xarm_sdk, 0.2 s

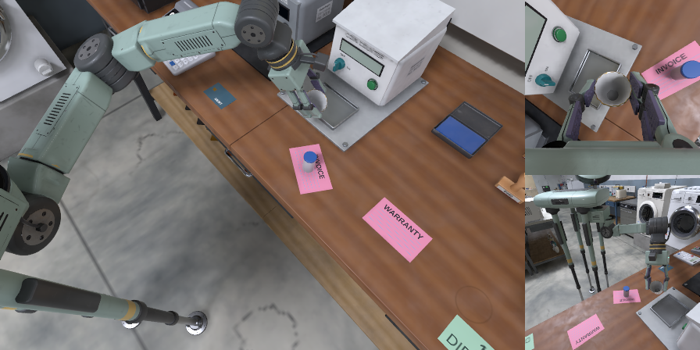R 568 -556 977, 7 -51 -86, -93 29 -24, 54. Camera 69 -492 1524, 47 7 -88, 8 -100 -3
arm.set_servo_cartesian([568.1, -556.5, 977.5, -164.4, -26.8, -114.3])
arm.set_gripper_position(383)

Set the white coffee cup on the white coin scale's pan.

arm.set_servo_cartesian([581.3, -565.8, 977.4, -166.4, -33.1, -107.3])
arm.set_gripper_position(285)
